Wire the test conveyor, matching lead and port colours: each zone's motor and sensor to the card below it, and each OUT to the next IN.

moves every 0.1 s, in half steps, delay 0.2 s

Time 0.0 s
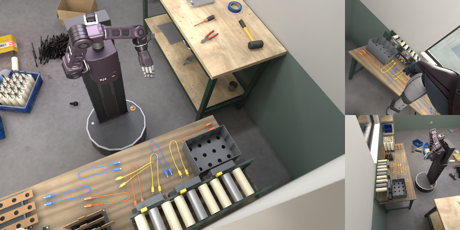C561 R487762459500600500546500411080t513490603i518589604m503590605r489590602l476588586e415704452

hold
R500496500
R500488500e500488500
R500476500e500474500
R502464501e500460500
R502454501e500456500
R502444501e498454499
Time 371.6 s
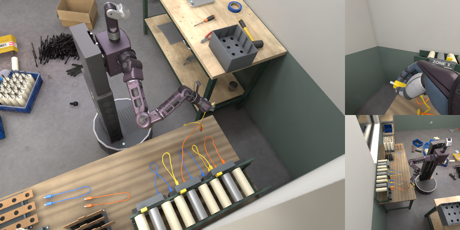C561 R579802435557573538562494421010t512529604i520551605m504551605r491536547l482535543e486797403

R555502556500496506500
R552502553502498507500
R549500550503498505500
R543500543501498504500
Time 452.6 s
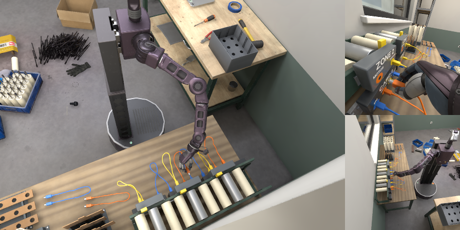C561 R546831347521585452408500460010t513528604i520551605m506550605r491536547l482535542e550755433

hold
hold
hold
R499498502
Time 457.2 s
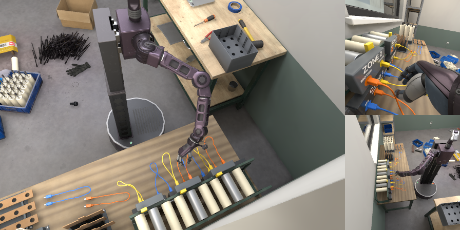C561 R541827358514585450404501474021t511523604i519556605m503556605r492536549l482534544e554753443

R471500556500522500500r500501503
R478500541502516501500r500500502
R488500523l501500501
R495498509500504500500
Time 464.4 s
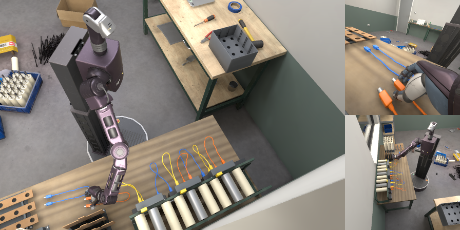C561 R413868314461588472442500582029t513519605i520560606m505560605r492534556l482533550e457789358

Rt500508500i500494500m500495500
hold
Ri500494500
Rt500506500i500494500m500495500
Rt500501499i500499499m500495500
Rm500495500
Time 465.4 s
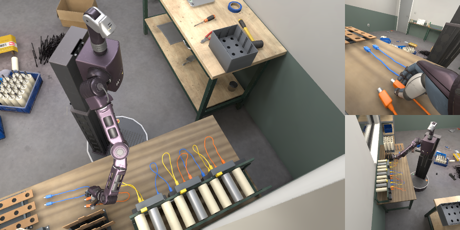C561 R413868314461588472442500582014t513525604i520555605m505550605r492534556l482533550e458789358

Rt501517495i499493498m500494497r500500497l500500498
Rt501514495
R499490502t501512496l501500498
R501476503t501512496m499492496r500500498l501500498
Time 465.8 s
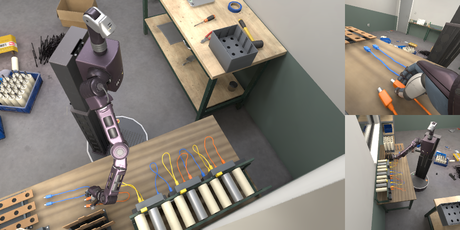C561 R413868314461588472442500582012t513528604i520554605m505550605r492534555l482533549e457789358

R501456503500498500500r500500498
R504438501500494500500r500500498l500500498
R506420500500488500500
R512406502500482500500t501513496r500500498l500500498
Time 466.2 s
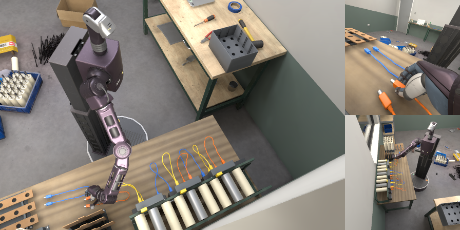C561 R413864314461588472442500582011t513528604i520553605m505550605r492533552l483533547e462787359

R512396502500476500500t501515495i499493498m500492496r500500498
R512390502502474501500t502517494i499492498m500491496r500500498l500501498
R513388500502474501500t502518493m499490495r500501498
R513386500502474501500i499492497
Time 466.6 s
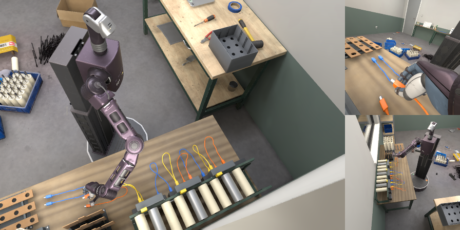C561 R415845314466588468433501574011t513528604i519553605m505550605r492533550l482533545e478776362

R513388500502472501500l500501499
R513388500502472501500
R513388500500474500500
R513388500501474498500r499501499l500501500
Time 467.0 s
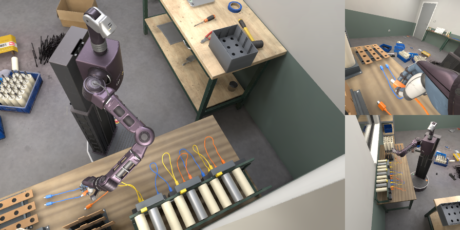C561 R418823313473589463420500560010t513528604i519553605m504550605r492534548l482534543e489759365

R513388500503474499500
R513388500502472501500
R513388500502472501500
R513388500500474500500
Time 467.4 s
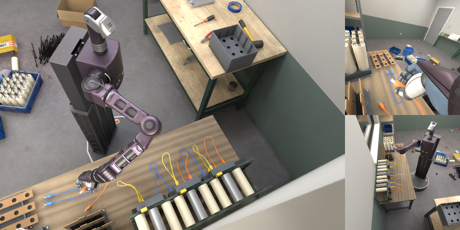C561 R421797313482590460409500541010t513528604i519553604m504550605r491535547l482535543e496735369

R513390500500474500500
R513392500502474501500
R511402499502476501500
R511414499502480501500e493446527
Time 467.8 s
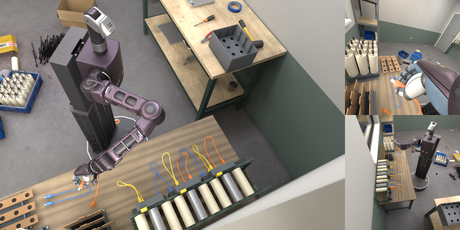C561 R424777312489590458403501525010t513528604i519553604m504550605r491535547l482535543e496721374

R508432501500484500500t501518494i499491498r500501500e491460520
R506446500500488500500
R504466501500492500500
R502484501
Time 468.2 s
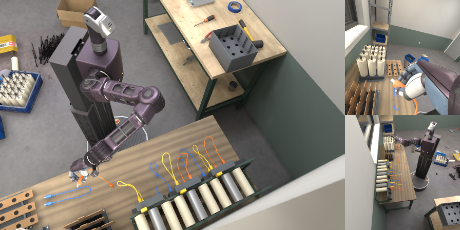C561 R426759312496591458401500510010t513528604i519553605m504550605r491535547l482535543e495708380

R499496502
hold
hold
hold
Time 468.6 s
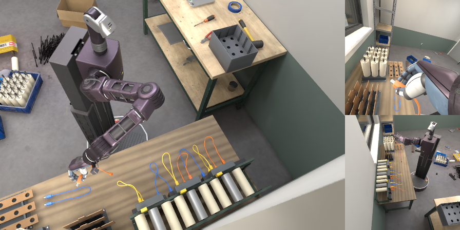C561 R427755312497591458400500507010t512528604i519552605m504550605r491536547l482535543e494705381

hold
R501500504
hold
hold
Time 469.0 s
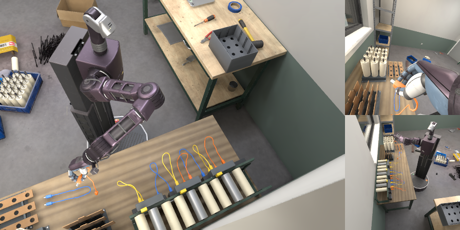C561 R427755312497591458400500507010t512528604i519552605m504550605r491536547l482535543e494705381

hold
hold
hold
hold
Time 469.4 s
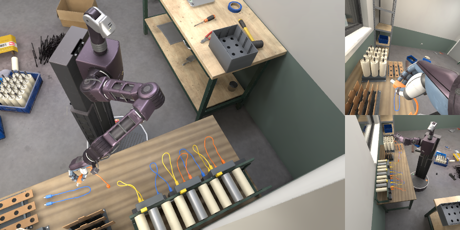C561 R427755312497591458400500507010t512528604i519552605m504550605r491536547l482535543e494705381

hold
hold
hold
hold
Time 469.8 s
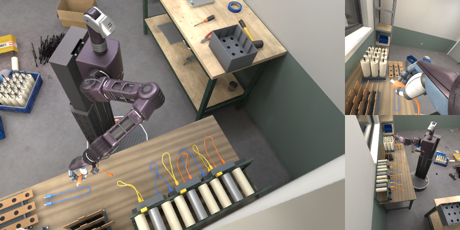C561 R427755312497591458400500507010t512528604i519552605m504550605r491536547l482535543e494705381

hold
hold
hold
hold
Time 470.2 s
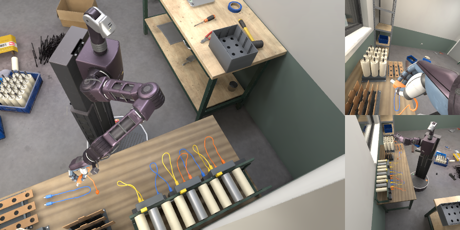C561 R427755312497591458400500507010t512528604i519552605m504550605r491536547l482535543e494705381

hold
hold
hold
hold
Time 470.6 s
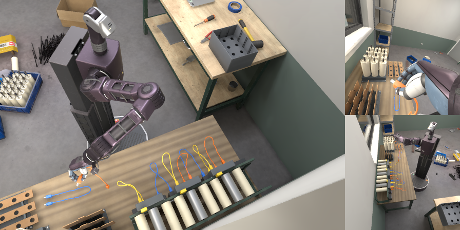C561 R427755312497591458400500507010t512528604i519552605m504550605r491536547l482535543e494705381

hold
hold
hold
hold
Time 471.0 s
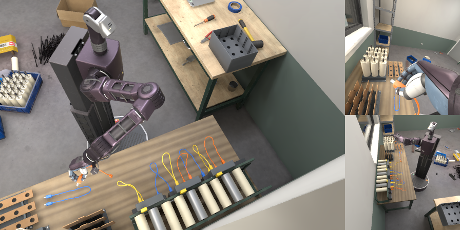C561 R427755312497591458400500507010t512528604i519552605m504550605r491536547l482535543e494705381

hold
hold
hold
hold
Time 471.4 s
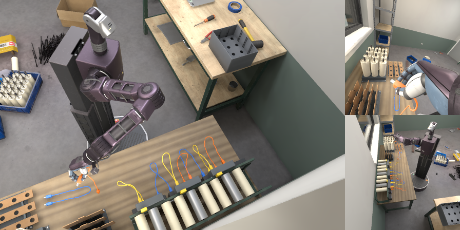C561 R427755312497591458400500507010t512528604i519552605m504550605r491536547l482535543e494705381

hold
hold
hold
hold
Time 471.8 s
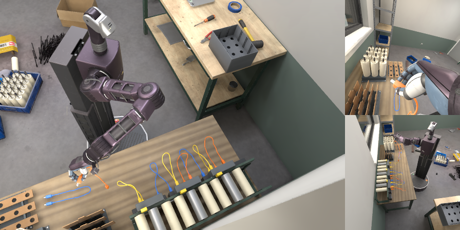C561 R427755312497591458400500507010t512528604i519552605m504550605r491536547l482535543e494705381

hold
hold
Rt503518493i499491497m501491496
hold
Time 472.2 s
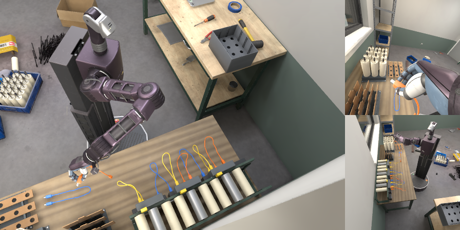C561 R427755312497591458400500507010t512528604i519552605m504550605r491536547l482535543e494705381

hold
hold
hold
hold
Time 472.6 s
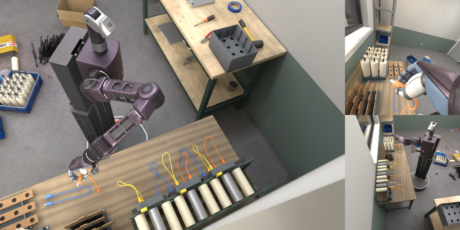C561 R427755312497591458400500507010t512528604i520552605m506550605r491536547l482535543e494705381

hold
hold
hold
hold
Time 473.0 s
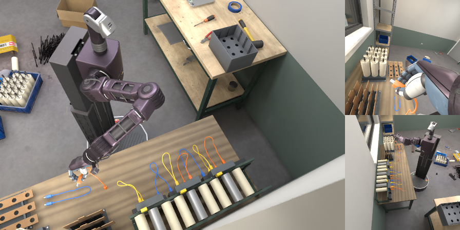C561 R427755312497591458400500507010t512528604i520552605m506550605r491536547l482535543e494705381

hold
hold
hold
hold
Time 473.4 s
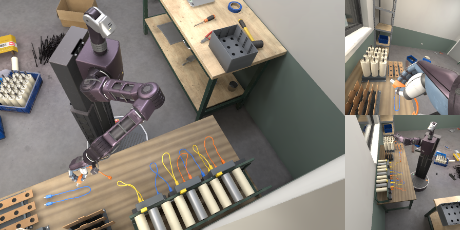C561 R427755312497591458400500507010t512528604i520552605m506550605r491536547l482535543e494705381

hold
hold
hold
Rt503518493m498489495
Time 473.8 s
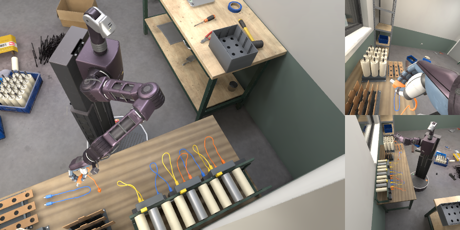C561 R427755312497591458400500507010t512528604i520552605m506550605r491536547l482535543e494705381

hold
hold
hold
hold
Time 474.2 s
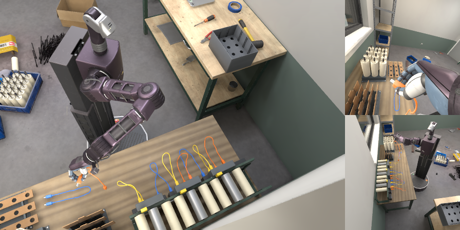C561 R427755312497591458400500507010t513528604i520552605m505550605r491536547l482535543e494705381

hold
hold
hold
hold
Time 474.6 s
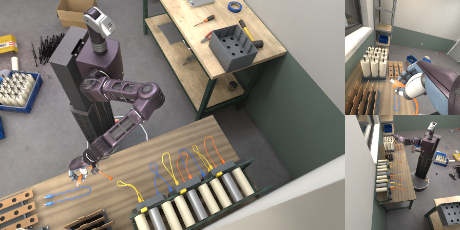C561 R427755312497591458400500507010t513528604i520552605m505550605r491536547l482535543e494705381

hold
hold
hold
hold
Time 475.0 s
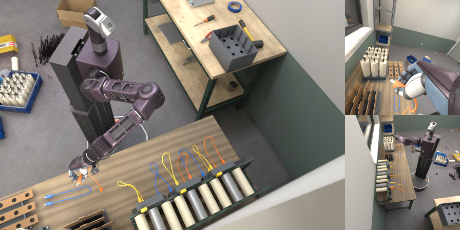C561 R427755312497591458400500507010t513528604i520552605m505550605r491536547l482535543e494705381

hold
hold
hold
hold
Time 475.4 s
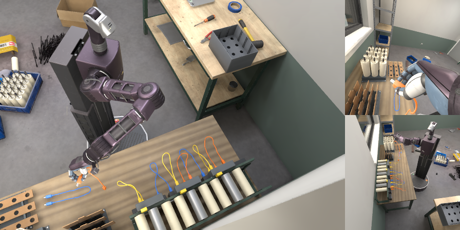C561 R427755312497591458400500507010t513528604i520552605m505550605r491536547l482535543e494705381

hold
hold
hold
R495498509
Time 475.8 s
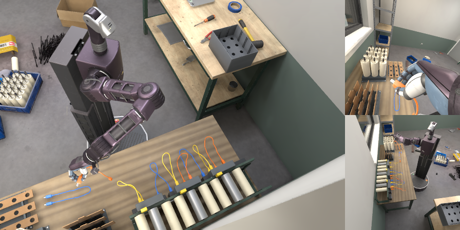C561 R427755312497591458400500507010t513528604i520552605m505550605r491536547l482535543e494705381

R493498516
R488498523
R487498527
R487498527t503515495i499492497m500492497
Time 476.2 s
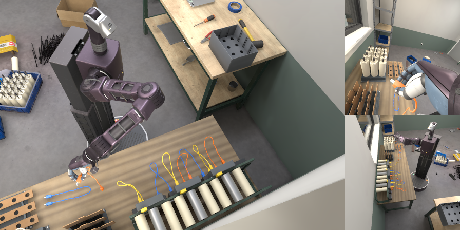C561 R426755313497591458400500507010t513528604i520552605m505550605r491536547l482535543e494704383

R488500525t502512496i499494498m500493497
R487500527
R486500529
R486498529
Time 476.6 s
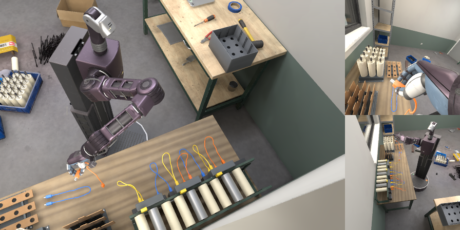C561 R424755318497591458400500507010t513528604i520552605m505550606r491536547l482535543e493702384

R486498529
R487498527
R488498525
R491500520
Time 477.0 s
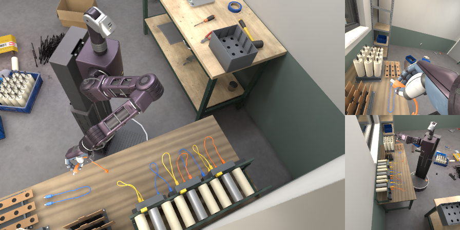C561 R421755323497591458400500507011t513528604i520553605m505550605r491536547l482535543e492698387

R493500516
hold
hold
hold
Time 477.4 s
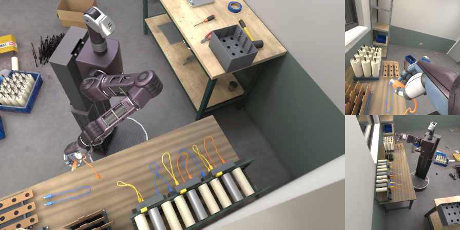C561 R419755327497591458400500507011t513528604i520553605m505550605r491536547l482535543e491696389

hold
hold
B502502505
B505507516
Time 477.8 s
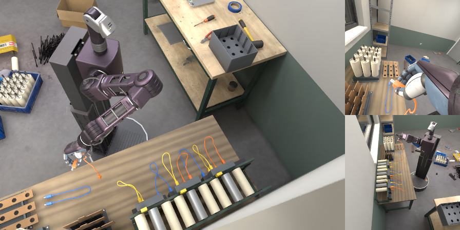C561 R419755327497591458400500507011t513528604i520553605m505550605r491536547l482535543e491696389

B509515532
B513522546
B517528559
B520531567
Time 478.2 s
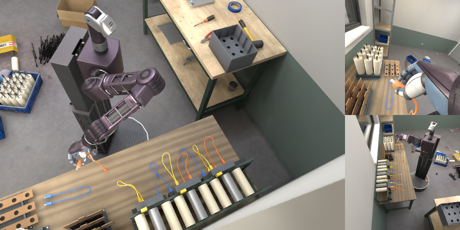C561 R429755330500591458400501501011t513528604i520553605m505550605r491536547l482535543e501695400

B521534573
B522536576
B521536576
B520533571
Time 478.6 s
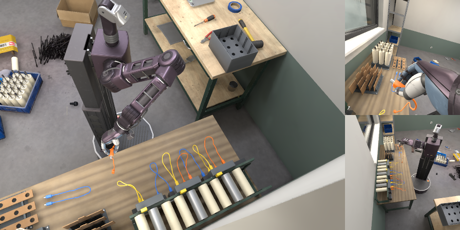C561 R459755343507591458401500484011t513528604i520553605m505550605r491536547l482535543e516696420

B518529563
B515524552
B511518540
B507511526
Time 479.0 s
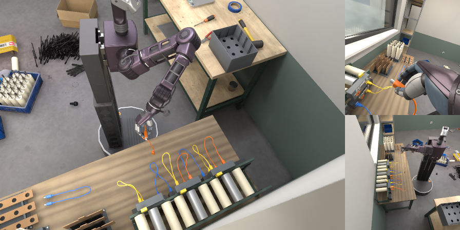C561 R495755368516591461407500463011t513528604i520553605m505550605r491536547l482535543e533696457

hold
hold
hold
hold
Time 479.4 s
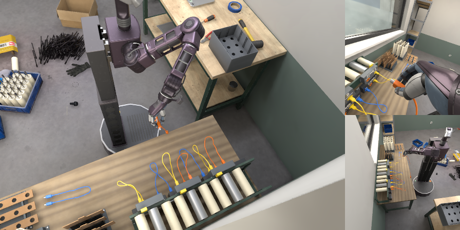C561 R503755377518591462410500457011t513528604i520553605m505550605r491536547l482535543e535696465

hold
hold
hold
hold
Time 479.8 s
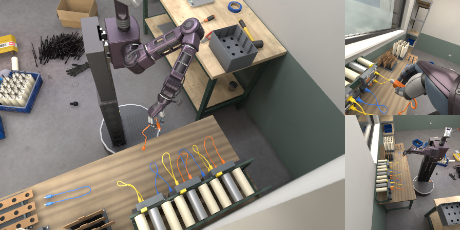C561 R502755375518591462410500457011t513528604i520553605m505550605r491536547l482535543e535696465

hold
hold
Rt501512496m500492496
hold
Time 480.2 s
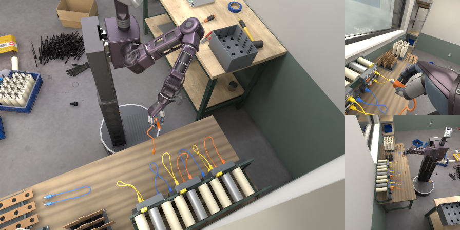C561 R503755375518591462410500457011t513528604i520553605m505550605r491536547l482535543e535696465

R499498504
R500500506498504499500
R503500511496508499500
R514498515494514498500
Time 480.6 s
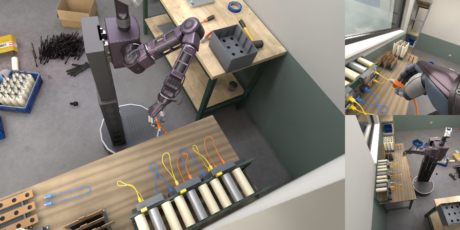C561 R503755376518591462410500457011t513527604i519552605m506549605r491536547l482535543e535696465

R524498516494516498500
R534500519492520498500e529582535
R538502519490524497500e530598531
R541508509490522497500e528602518
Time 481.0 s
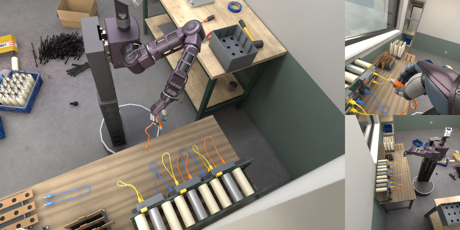C561 R505755378516589457406500465011t513527604i519552605m506549605r491536547l482535543e539704469

R540514500494518498500e523590501
R535512501494518498500e515574499
R530504510494518498500e508560502
R532500519492520498500e504564508
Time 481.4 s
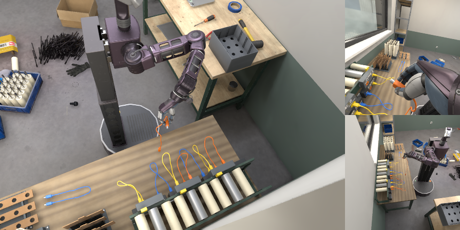C561 R514757379510586450402500479011t513527604i519552605m506549605r491536547l482535543e544723474

R536500520490522499500e502570501
R539508504492518499500e505568485
R530522487496510499500t501514496m499491496e506566468
R488552471t502516494i499493497m499490495e502584461
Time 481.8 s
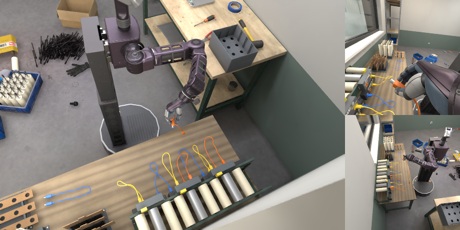C561 R521757382503583444400500494011t513527604i519552605m506549605r491536547l482535543e545737475

R445574463501502498500t502514496i499494498m499491496e500572462
R412578454503502499500t501513496m499492496e503546453
R398570450504502499500t502515495i500494498m499491496
R395572449506502500500t502518493i499492497m499490495
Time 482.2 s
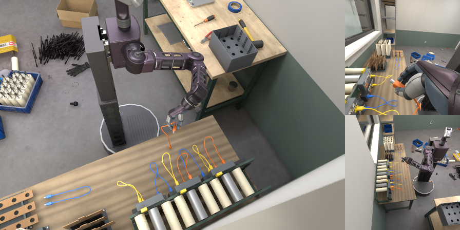C561 R518769375501582443400500499011t513527604i519552605m505549605r491536547l482535543e546754465

R397578450508504501500
R402582451512506502500t502519493i499491497m499489495
R405586455513506500500
R407592455513504500500
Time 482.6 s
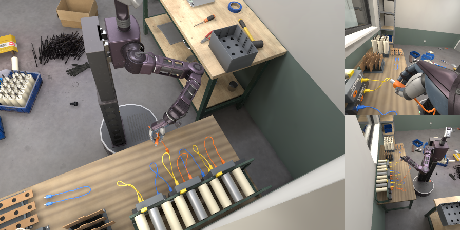C561 R499783366500584446400500501010t513528604i520552604m505549605r491536547l482535543e546758453

R418596461511498499500
R449602477506482500500e466564464
R485606495500464500500e461586517
R520600509494450498500
